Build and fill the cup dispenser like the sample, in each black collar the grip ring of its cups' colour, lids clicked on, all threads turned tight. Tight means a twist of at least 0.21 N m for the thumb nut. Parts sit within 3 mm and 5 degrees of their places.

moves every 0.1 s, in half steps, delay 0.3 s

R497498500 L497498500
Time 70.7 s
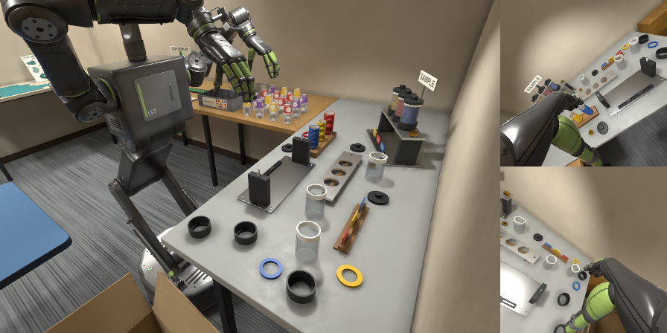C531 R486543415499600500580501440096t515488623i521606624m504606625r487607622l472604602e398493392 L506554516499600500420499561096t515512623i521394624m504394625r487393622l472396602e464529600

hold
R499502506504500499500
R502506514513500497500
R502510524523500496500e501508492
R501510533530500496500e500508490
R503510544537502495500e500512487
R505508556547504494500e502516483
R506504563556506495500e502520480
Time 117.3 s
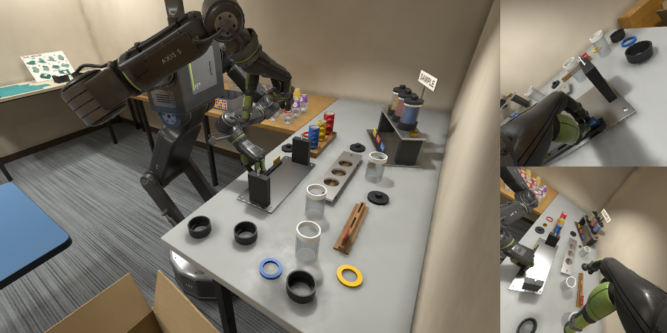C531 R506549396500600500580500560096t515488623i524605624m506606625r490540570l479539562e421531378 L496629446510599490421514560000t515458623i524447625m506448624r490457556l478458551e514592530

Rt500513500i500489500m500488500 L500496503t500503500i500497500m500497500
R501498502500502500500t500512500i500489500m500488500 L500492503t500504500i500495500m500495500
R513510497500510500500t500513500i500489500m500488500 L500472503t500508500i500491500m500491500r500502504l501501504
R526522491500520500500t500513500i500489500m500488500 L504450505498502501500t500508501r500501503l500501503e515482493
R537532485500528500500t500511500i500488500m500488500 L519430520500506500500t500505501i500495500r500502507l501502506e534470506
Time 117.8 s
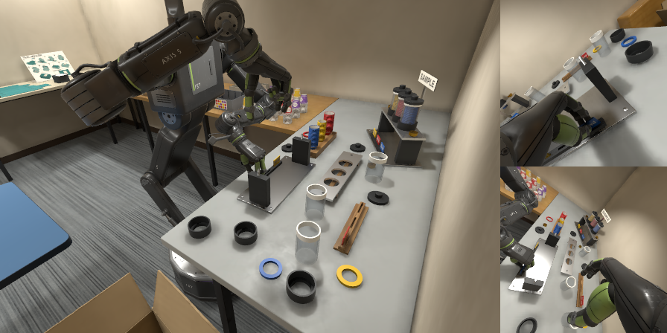C531 R507549395500600500580500560068t515505624i524587626m506589625r490540567l479539560e421531378 L496628446510599490421514560003t515462623i524444625m506444625r490457556l478458551e514592530

R542536481499534498500t500510500i500488500m501488500 L539422538503510500500i500499500m500499500r500501504l500501503e549464527
R544540481499536498500t500509500i500487500m501488500 L552424550503514500500l500500503e555460548
R546542483499536498500t500509500i500494500m500489500 L559430558503516500500r500500502l500500502e555458563
R547544482499536498500t500509500i500495500m500495500 L561436561503518500500r500500502e553454576
R546546480499536498500t500503500m500496500 L562442563504518502500r500500502
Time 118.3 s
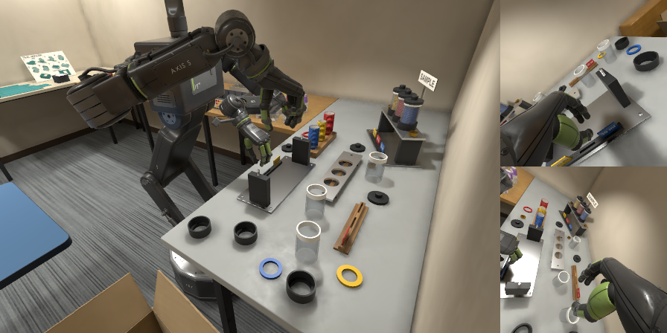C531 R517558391500600501593500536033t515522624i524568626m507570625r490540567l479539560e424533378 L503611452509599490425514565017t515469624i524437625m506437625r490460562l478460557e524584536

R546548477500538500500t500504500 L568444566504518502500r500500502l501500501
R547546479500536500500t500507498i499495498m500495498r500500499l500500499 L568446566503520500500r500500502l501500501
R547548479499536498500t500502500i500500499m500499500l501500500 L565448568503520500500
R546550480499536498500i500501500 L563448570504518502500l500500501
R546554480499538498500m500502501l500500501 L561448574504520502500e503438604
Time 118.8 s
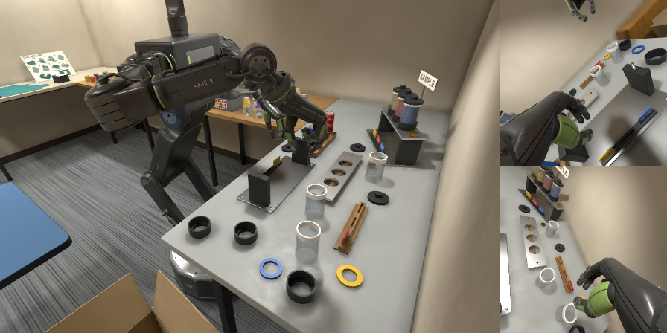C531 R529570385500600501600500506019t515529624i524563626m507563625r490540566l479539560e429535379 L519597468507599492436511576017t515469624i524437625m506437625r490460565l478461559e534574554

R546556480497538500500 L558448576503520500500e493436604
R547556479497536500500 L555448579503520500500
R547558479499536498500 L551448580504520502500
R545562479499536498500e557520525 L546448581503520503500
R542566481499534498500e557518528 L545450582503520503500
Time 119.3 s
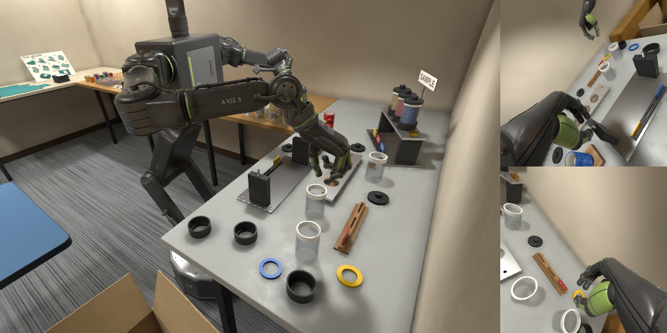C531 R543587379500600500595501469018t515531624i524563625m507563625r490540566l478539560e443541382 L537583489506600494453508588017t515469624i524437625m506437625r490460566l478461560e534556588

R536566483499528498500e554526531 L542450585504520502500
R525566487500522500500 L536450587504520502500
R515562493500514500500 L532450588504520502500
R505560496 L530450589504520502500
R499552498499502498500 L529450588504520502500
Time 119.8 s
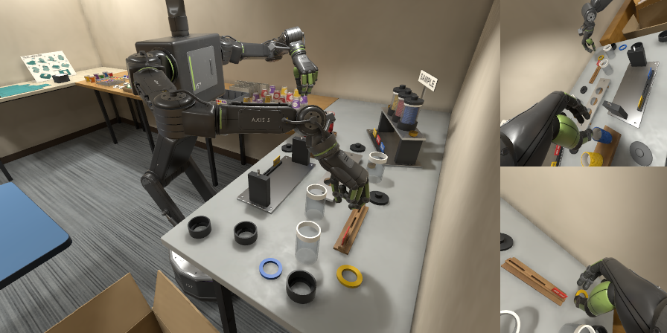C531 R554605374500600501583501444018t515531624i524563625m507563625r490540566l478539560e457547390 L549569512503600496470504595017t515469624i524437625m506437625r490460566l478461560e524544607

R497542500 L526452588503520503500
R497526500 L527452589501520502500
L526454585503520500500
R498500501 L523460575504518502500
L517468558504514502500
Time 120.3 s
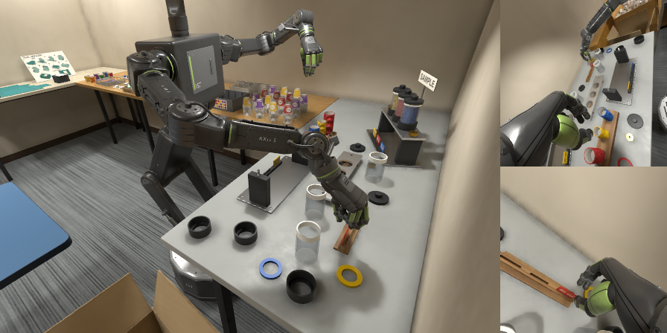C531 R555618373500600500581500441018t515531624i524563625m507563625r490540566l478539560e460554393 L558556536501600498488502599017t515469624i524437625m506437625r490460566l478461560e515538617

L508480532
L502492509
hold
hold
hold
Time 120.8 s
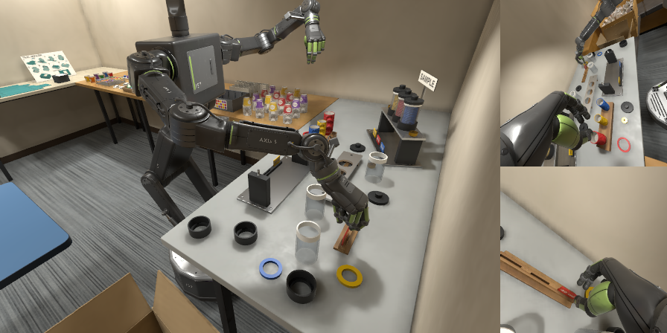C531 R555618373500600500581500441018t515531624i524563625m507563625r490540566l478539560e460554393 L562550549500600500498500600017t515469624i524437625m506437625r490460566l478461560e515537617

hold
R496496498 L495498497
R494494499 L493498495
hold
hold
hold
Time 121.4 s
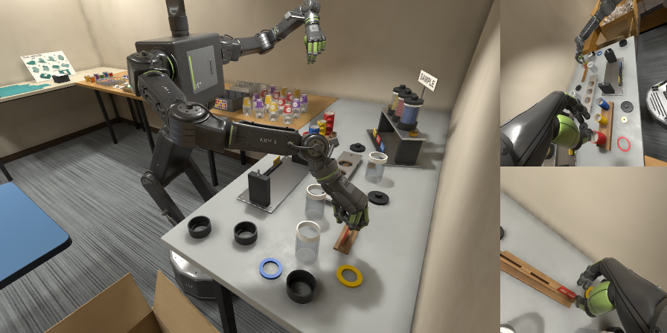C531 R555618373500600500581500441018t515531624i524563625m507563625r490540566l478539560e460554393 L562550549500600500498500600017t515469624i524437625m506437625r490460566l478461560e515537616

R504514505500498500500
R509530508500496500500
R508538506
R503534500
R497532500
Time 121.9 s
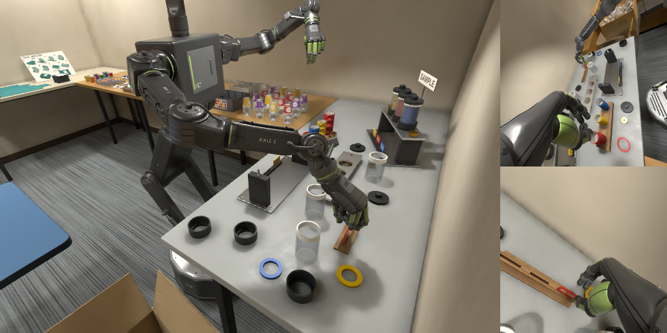C531 R555619373500600500581500441018t515531624i524563625m507563625r490540566l478539560e460554393 L562550549500600500498500600017t515469624i524437625m506437625r490460566l478461560e515537616

R497528500
R497516500
hold
hold
Rt500506500i500495500m500495500
